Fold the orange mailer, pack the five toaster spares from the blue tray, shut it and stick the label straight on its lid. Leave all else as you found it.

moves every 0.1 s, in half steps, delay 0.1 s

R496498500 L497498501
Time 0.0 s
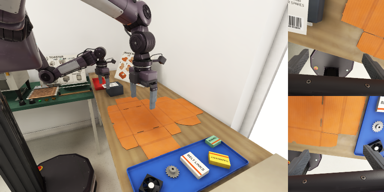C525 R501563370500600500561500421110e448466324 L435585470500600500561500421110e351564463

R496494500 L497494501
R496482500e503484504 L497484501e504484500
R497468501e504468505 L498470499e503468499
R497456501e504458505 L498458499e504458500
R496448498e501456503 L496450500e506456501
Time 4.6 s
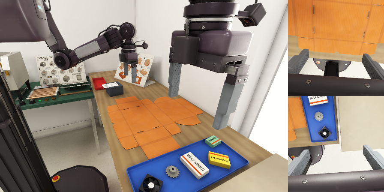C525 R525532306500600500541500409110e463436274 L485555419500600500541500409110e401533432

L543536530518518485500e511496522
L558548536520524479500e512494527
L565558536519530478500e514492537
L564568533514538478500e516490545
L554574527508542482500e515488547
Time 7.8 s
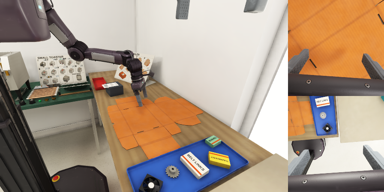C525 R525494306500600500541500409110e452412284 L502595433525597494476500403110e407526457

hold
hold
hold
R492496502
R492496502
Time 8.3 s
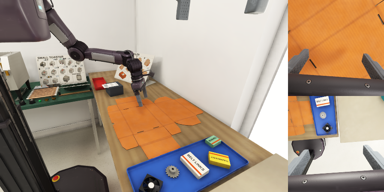C525 R525494306500600500541500409110e452412284 L502595433525597494476500403110e407526457

hold
R495498502
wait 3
R496500498
R498508492501500498500
R500518484502500496500
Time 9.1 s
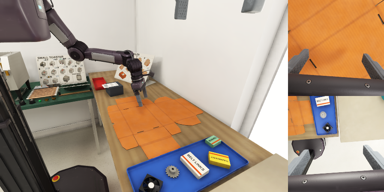C525 R524495306500600500541500409110e452413283 L502595433525597494476500403110e407526457

R501528478502500496500
R502538471503502495500e501518485
R503548470502502492500e497522480
R501558469502500492500e499530472
R498570470504500493500e501538469
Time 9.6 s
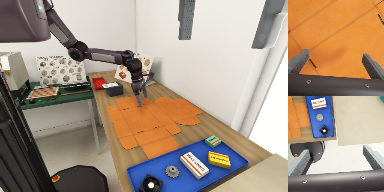C525 R526506298505600503541500409110e450419277 L502595433525597494476500403110e407527457

R497582476505500491500e499544468
R495594484506500489500
R492602493508500489500
R486608508508500489500
R484614525508500489500e505572471
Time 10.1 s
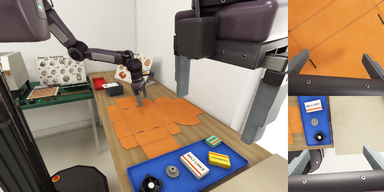C525 R526529293512599508541503409110e450430269 L502595433525597494476500403110e407527457

R480618544511498488500e506582472
R474618563511498488500e510588478
R468614583511498488500e514586487
R464606599512498486500e520586497
R456596613513498489500e521586503 Le505500498
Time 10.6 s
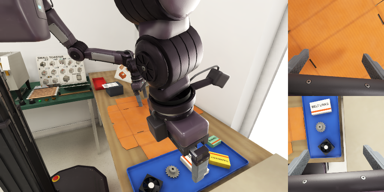C525 R520562307522596519542508410110e452452263 L502595433525597494476500403110e407527457

R450584625513498489500e526588510
R445570634511498488500e531582519
R435558635510498490500e535578528
R433542634509498491500e537574536
R423532624508498493500e539564542
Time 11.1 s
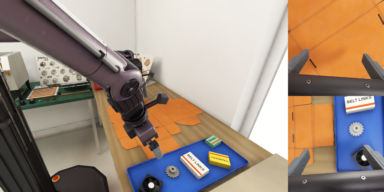C525 R506585342531590530545514412110e459474267 L502595433525597494476500403110e407526457

R420520616507496492500e540556547
R418510603504496493500e540550552
R418504587503496495500e539542553
R422500571500496496500e538536555
R426496555498496495500e537528557
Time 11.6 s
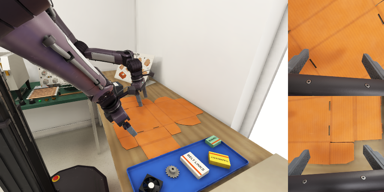C525 R482590374536586536549515414110e472491283 L502595433525597494476500403110e407526457

R430494541496496495500e535520556
R436494529494496494500e534516555
R442492518494494494500e529512550
R451492507493496496500e525506546
R459494500493496496500e521504541
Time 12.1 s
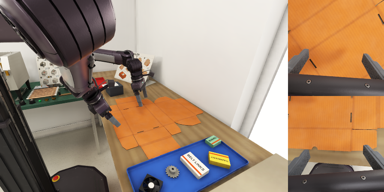C525 R465589383538586533553509416110e481495298 L502595433525597494476500403110e407527457

R468494496494496494500e517502535
R474494493494498494500e511502529
R479496493493498496500e508500523
R483498493495498497500e506500515
R489498496e503502506
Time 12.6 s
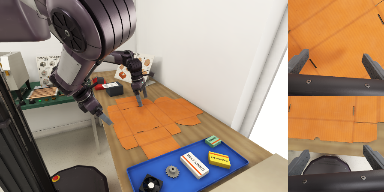C525 R459588382541587529555502417110e484495306 L502595433525597494476500403110e407526457

R493498496498500499500
hold
hold
hold
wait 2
R498500499
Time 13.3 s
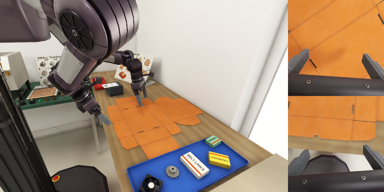C525 R458588381541587528556500417110e485495307 L502595433525597494476500403110e407527457

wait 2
R484510507501502498460 L496530500502500508500
R472522519502504496460 L496562500505500516500
R467524523502504496460 L496572500505500521500
R470524522503504495500 L495566502506500519500
R468524521503504495460 L496544500503500511500
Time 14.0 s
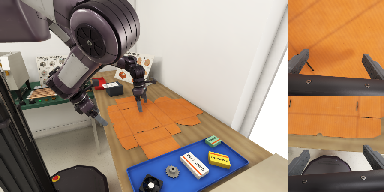C525 R453592384544586528554500416105e485500317 L502606433514599496476500403110e415524453

R466524520502504496460 L495524502
R464524519502504496460 L493514501
R467522523502504496460 L491510500
R469524524502504496460 L479506497
R471526520502504496467 L464506494
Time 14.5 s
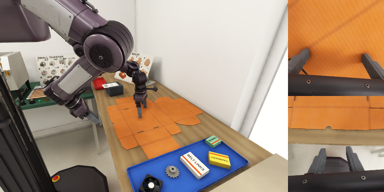C525 R445599390548583528550500414033e481508333 L501614433509600498476500403110e419521449

R468524521503504495500 L457506495
R468522521503504495500 L455506494501500503500
R468524521502504496500 L455506494
R469524519502504496500 L457506495
R471524520502504496500 L457506495
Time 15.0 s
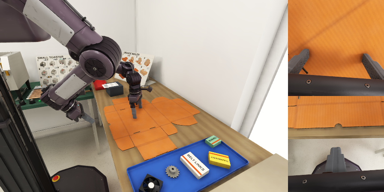C525 R437606396553580528547500412000e472517344 L492614432510600498476500403110e410527452

R471524520502504496500 L455506494
R474526522502504496500 L455506494
R481530522502504496500 L460508494
R498532517502504496500 L474508497
R512532511502504496500 L487510499
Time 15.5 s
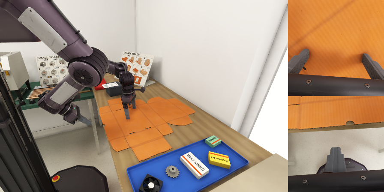C525 R430614402557578527543500410000e461524349 L483614430510600498476500403110e400530454

R511520506
R504506500 L495510502
hold
hold
hold
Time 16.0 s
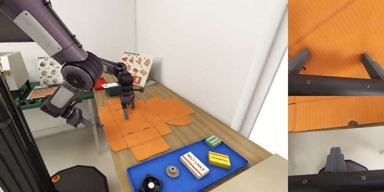C525 R431618404559577526541500409000e458526348 L482614430509600498476500403110e400530454

hold
R500498500
hold
hold
R500500500
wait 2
L497486501500498500500
L504464502
L525462505500496500500
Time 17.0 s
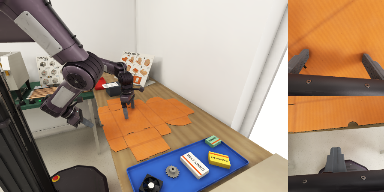C525 R432618404558577526541500409000e458526348 L482612430509600498477500403110e400531454

L538478505500496500500
L528490504
L509496500
hold
hold
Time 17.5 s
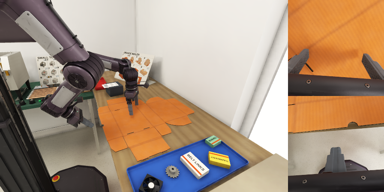C525 R432618404558577526541500409000e458526348 L488608431508600498479500402110e404529453

hold
hold
L499500497
hold
hold
hold
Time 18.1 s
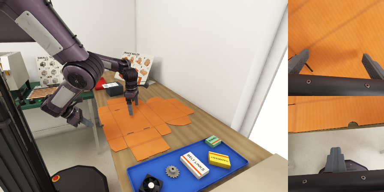C525 R432618404558577526541500409000e458526348 L488608431509600498479500402110e404529452

R496494495 L498512499
R493490492 L498526499
R493490492 L499528502
R493490492 L500520500
R491490491500498500500 L496516500
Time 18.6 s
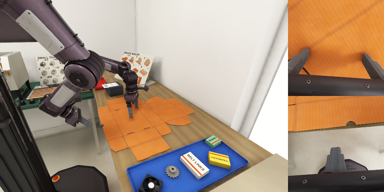C525 R431616403558577526541500409000e459525349 L488613431508600498479500402110e405529453

R493490492 L492512498
R498498495 L480512496
R505508498501498498500 L468512492
R507510499 L462512490
R506510501 L462512490
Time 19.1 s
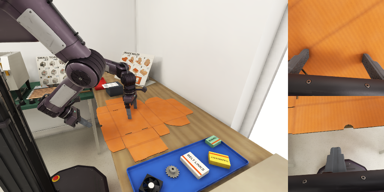C525 R431616401558576528543500410000e460524350 L485614430510600498479500402110e403530453

R507512504 L473514495
R507510504500498500500 L487516499
hold
hold
R502500501
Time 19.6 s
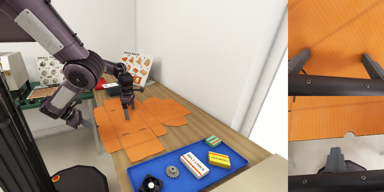C525 R432619402558576528544500410000e459525348 L482614429510600498479500402110e400531454

R500500500
R502502501
R520516509
R539526517
R537506516
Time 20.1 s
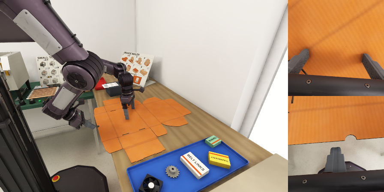C525 R436621404558576528544500410000e459525347 L482614429509600498479500402110e400531454

R526474512
R514454508
R511446504
R515444506
R520446509
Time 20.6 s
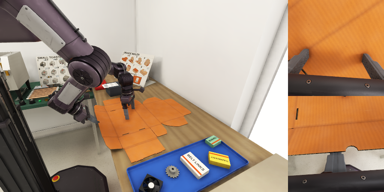C525 R441612406558577529544500410000e465522345 L482614429509600498479500402110e400531454

R528448515
R538454518
R549466522
R556480526
R560492528e508496473
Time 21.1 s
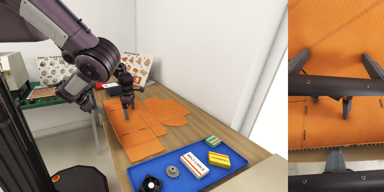C525 R450601411557577528544500410000e472517341 L482614429509600498479500402110e400531454

R558504527e502500476
R551518523e493508483
R540528518e489512492
R526530512e488510498
R512524500499500502500e490508492
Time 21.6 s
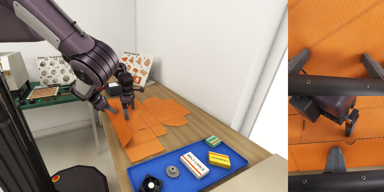C525 R463605417558576529544500410000e472518336 L482614429509600498479500402110e400531454

R500500463492500514500e496504441
R491482424485500528500e489504382
R486484401485500531500
R479500393486500529500
R481514394487502527500
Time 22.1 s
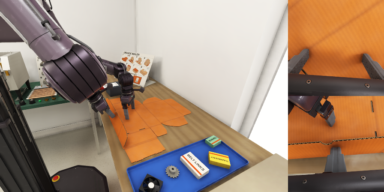C525 R461603401542588521544501410000e469519316 L482614429509600498479500402110e400531454

R491522397486500526500
R505528400486500526500e443490421
R518532400486500526500e458488443
R524530402486500529500e476486461
R519524408487500527500e490484472
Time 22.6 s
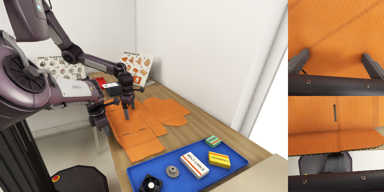C525 R463610373518598509544500410000e455516290 L482614429509600498479500402110e400531454

R510512444491502516500
R503504481
hold
hold
hold
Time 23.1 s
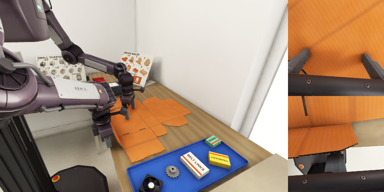C525 R465613362508600504543500410000e453514286 L482614429509600498479500402110e400531454

hold
R498500504
hold
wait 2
R536500501500498500500
R572500503
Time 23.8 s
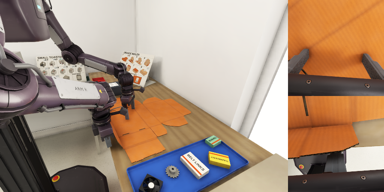C525 R466613363508600504544500410000e453514287 L482614429509600498479500402110e400531454

R581498519
R573498538
R554498559
R536498572
R512498577e519524570
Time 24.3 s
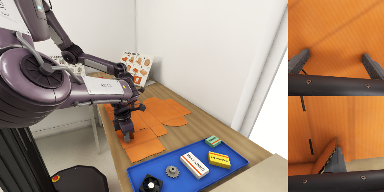C525 R485613372508600504544501410000e459518297 L482614429509600498479500402110e400531454

R492498578
R472498567
R460498556
R453500540
R451500528
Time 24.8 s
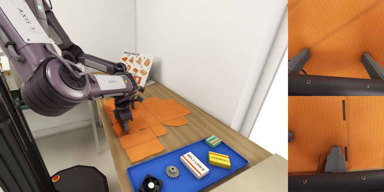C525 R478613391508600504544500410000e459525314 L482614429509600498479500402110e400531454

R452500517
R460500510
R476500503
R496498498
R530498491
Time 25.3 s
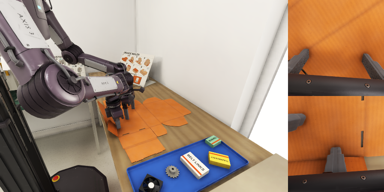C525 R470613394508600504544500410000e456527314 L482614429509600498479500402110e400531454

R558500482
R566500463e527480485
R558500445 L487508502499500502460
R539500433 L473472508499494502460e477504508
R521498436 L455430516499486502460e454514500
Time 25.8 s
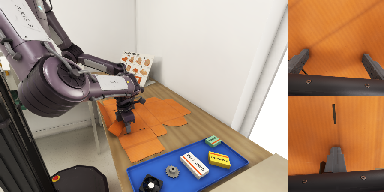C525 R485612384508600505544501410000e461523310 L481614430509600498480500402110e399531454

R527498471 L434418530500476500460e429522484
R544494515498500499540 L414432540500468500460e413526459
R547490547501500498540 L407440545500466500460e403526415
R534492559500500500540 L403446545500464500460e399516381
R502496563498500499540 L389462532501462503460e396500399
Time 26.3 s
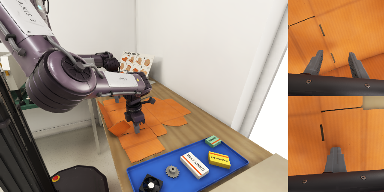C525 R496611387507600504544501410007e465521314 L458593440510599500509499400037e372537437

R474500563499500497540 L379476513503462504463e390484442
R463504564501500498538 L378490497502464501500e381474496
R465504560 L383502488502466501500e377460553
R480508537 L402520478502474501500e395448604
R493512512 L421536473500484500500e425440628
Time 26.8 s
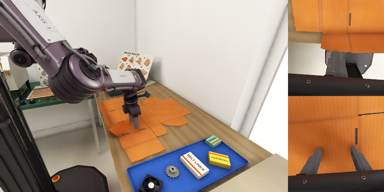C525 R489612402508600504544501410060e464524325 L429591439509600504539500408000e345531435

R498516499 L439550474497492501500e460444615
R498516495 L468576483498496499500e505466591
R497514494 L493596496e536494563
R497514494 L505596503e543512530
L518572505e537520507
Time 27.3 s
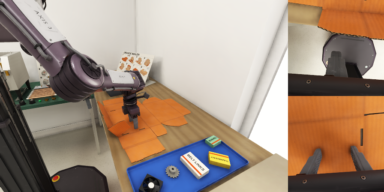C525 R489614402508600504544500410060e464524327 L419611435508600504544500410000e338520464

L537520511500500500500
L555480524
L560474549
L559484562
L566494550
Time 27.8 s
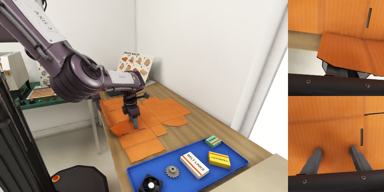C525 R489614402508600504544500410060e464525327 L433613445508600504544500410000e348528458

L576498528
L581498501
L578498479
L564498458
L550498443
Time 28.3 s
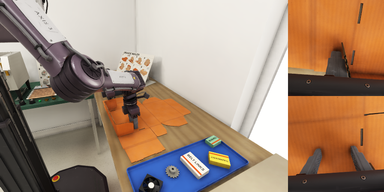C525 R489614402508600504544500410060e464525327 L454613444508600504544500410000e366535452

L531498435
L515498435
L500500438
L489500446
L483498456
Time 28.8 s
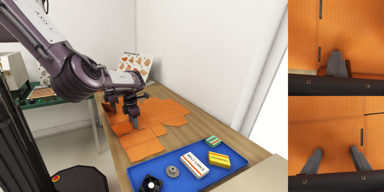C525 R489614402508600504544500410060e464525327 L458613429508600504544500410000e371536450

L482498467
L488500484
L500500504
L514500533e511498504
L520500559
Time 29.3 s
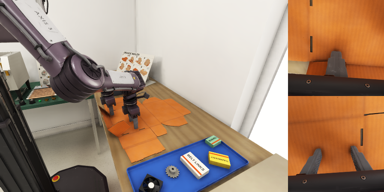C525 R489614402508600504544500410060e464525327 L456613425508600504544500410000e370536450

L510500576
R500506491499500502485 L491500579
R515488485501500503500 L469498570
R536472476502500505500 L467500560500500500540
R554474473503500506500 L504502555499502502540
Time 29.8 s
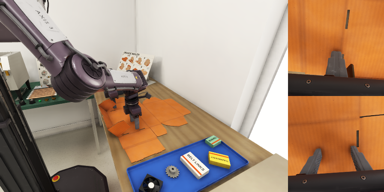C525 R493611400506600505544502410048e465523326 L454612447508600503544499410000e366535452

R564488467502500505500 L546500553496502503540
R570496468502500505500 L570494552494500503540
R573496467502500505500 L571494550494500503535
R571496466502500505500 L568494551495500502500
R566496468502500505500 L564492553495500502500
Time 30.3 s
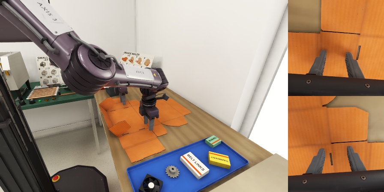C525 R513610391500600506544506410045e472518326 L471612462505600497544495410045e386534452

R563500468502500505500 L565490552492500502500
R556502473503500504500 L557492545495500502500
R528502486 L532494525497500501500
hold
R495498497
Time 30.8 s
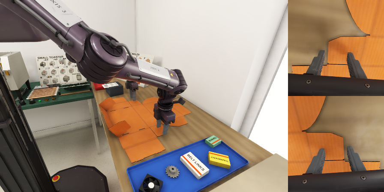C525 R524611386497600508544509410045e476514330 L483611471503600493544492410045e401529456

hold
hold
hold
L502500501
R498498499 L500500500
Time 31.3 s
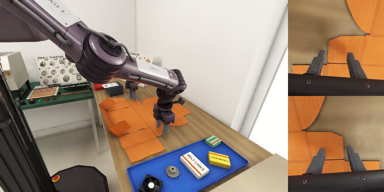C525 R524611386497600508544508410045e476514331 L482610471503600493544492410045e401529456

hold
hold
hold
R496510498499498502500 L496510500
R494520499 L494520499
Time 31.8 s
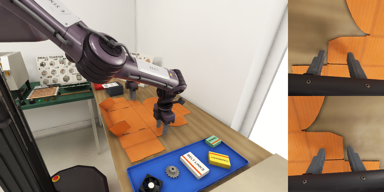C525 R524612386496600507544508411045e476514332 L482612471503600493544492410045e401529457

R494518503 L497518496
R495512504498500499500 L500512496
R494504506 L500506491
R492502510 L502502488
R492500511 L504502484
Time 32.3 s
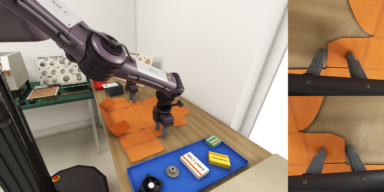C525 R523614387497600506544507410046e476514334 L482614470503600494544493410046e401529457

R490500515 L504500484
R492492510 L504494489
R493484508 L503484490
R492474510 L504474489e504498500
R491468513 L503470486
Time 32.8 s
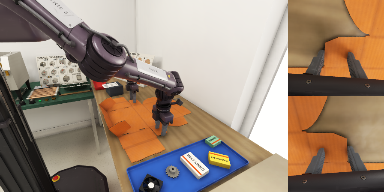C525 R523612388497600505544506410046e476514333 L483612469503600494544493411047e401529456

R489464517 L505464482
R488464518505498503500 L505464482
R495482504513498505500 L497484496489500494500
R505504487518500508500 L491506513482500490500
R508520477520500509500 L488522521478500490500
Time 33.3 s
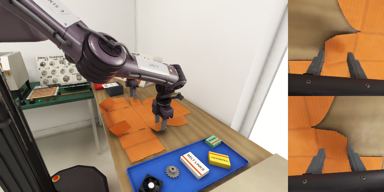C525 R522606389494599511544512411045e476514330 L483606468505599490544488411045e401530454

R506528481520500509500 L490528518480500491500
R500524491 L493524508488500493500
R496514503504500502500 L498516499
R491506513 L502506488
R488498518 L506498481
